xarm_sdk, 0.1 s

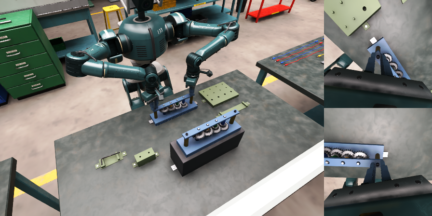R 389 -127 107, 0 -1 -100, 27 -96 1, 16. L 391 111 107, 1 2 -100, 65 -76 -1, 16. Base. Camera 1007 -358 779, -64 28 -72, 46 89 -6
right.set_servo_cartesian([388.8, -126.7, 107.5, 179.7, 0.3, 15.6])
right.set_gripper_position(121)
left.set_servo_cartesian([391.0, 110.6, 107.4, -179.5, -0.9, 40.7])
left.set_gripper_position(124)
base.move(0.0, 0.0, 0.0)

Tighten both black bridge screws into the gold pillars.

right.set_servo_cartesian([388.8, -126.6, 107.7, 179.7, 0.5, 27.3])
left.set_servo_cartesian([391.1, 110.6, 107.6, -179.6, -1.0, 52.1])
base.move(-0.1, 0.2, 0.0)
